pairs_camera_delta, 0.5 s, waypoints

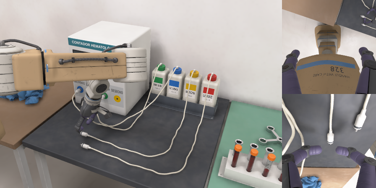R -223 131 1055, -32 73 60, -43 45 -78, 26, tips 0 -22 130, 0 21 130. L -524 -231 772, -2 86 51, 100 5 -5, 126, tips 0 75 146, 0 -74 147. Camera 695, 2 -86 -51

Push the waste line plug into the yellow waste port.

R: position x=+2 y=+8 z=+0 rotation rx=+0.0 ry=-1.9 rz=-0.9 grip=+1 thumb thumb_x=+0 thumb_y=-1 thumb_z=+0 index index_x=+0 index_y=+0 index_z=-1 | L: position x=+0 y=+0 z=+0
